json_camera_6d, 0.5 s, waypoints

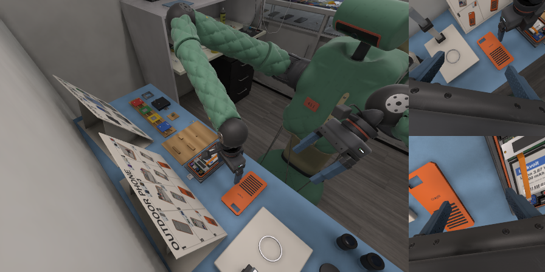R 90 128 690, 4 66 75, -49 -64 59, 98. L 267 69 479, -62 64 45, 7 -53 85, 110. Base. Camera 1483, -4 -66 -75
{"right": {"position": [0.090, 0.128, 0.690], "rotation": [-0.869, 0.392, -0.301, -0.493, -0.644, 0.585], "gripper": 0.098}, "left": {"position": [0.267, 0.069, 0.479], "rotation": [-0.778, -0.559, -0.287, 0.066, -0.527, 0.847], "gripper": 0.110}, "base": [0.000, 0.000, 0.000]}

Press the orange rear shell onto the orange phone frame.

{"right": {"position": [0.098, 0.134, 0.693], "rotation": [-0.746, 0.520, -0.416, -0.665, -0.548, 0.507], "gripper": 0.098}, "left": {"position": [0.267, 0.069, 0.479], "rotation": [-0.779, -0.559, -0.285, 0.067, -0.525, 0.848], "gripper": 0.110}, "base": [0.000, 0.000, 0.000]}
